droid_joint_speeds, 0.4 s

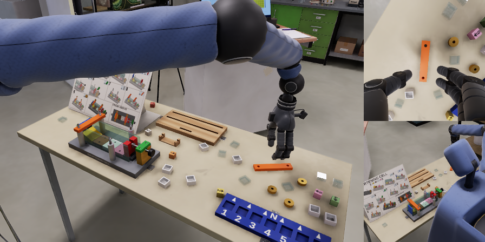R joints 105 58 -133 63 -67 21 -117, 787 -787 99, -2 0 -100, -84 -55 2, 56, tips 0 -40 176, 15 38 178, -15 39 178. Torso joints 791. Base. Camera -103 -865 727, 75 40 -53, 48 -88 2

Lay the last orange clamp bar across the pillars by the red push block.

[-0.17, 0.00, 0.19, -0.13, -0.04, -0.06, -0.08, 0.64, 0.000, 0.000, 0.000, 0.000, 0.000, 0.000, 0.000, 0.000, 0.000, -0.022, 0.000, 0.000, 0.000]
